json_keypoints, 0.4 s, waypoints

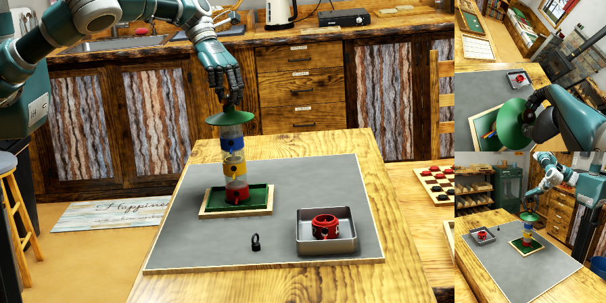R 582 -19 273, 0 0 -100, 59 -81 0, 31, tips 12 23 124, 24 70 125, 5 69 124, -10 41 58, -22 41 53. Base. Camera 790 -1610 644, -13 95 -30, 99 11 -10
{"arm": {"points": [582.8, -19.0, 393.0, 567.1, 1.6, 273.0, 597.6, -39.9, 273.0], "thumb": [12.1, 22.9, 123.8], "index": [23.6, 69.7, 125.0], "middle": [5.5, 69.0, 124.0], "ring": [-9.5, 40.6, 58.5], "little": [-21.8, 41.0, 53.2]}, "base": [0.0, 0.0, 0.000]}

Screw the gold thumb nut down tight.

{"arm": {"points": [582.9, -19.4, 393.0, 555.5, -18.9, 273.2, 608.6, -19.4, 272.8], "thumb": [13.6, 22.5, 123.8], "index": [23.6, 69.4, 125.0], "middle": [5.5, 69.6, 124.8], "ring": [-9.5, 38.6, 61.5], "little": [-21.8, 41.0, 55.6]}, "base": [-0.2, 0.0, 0.000]}
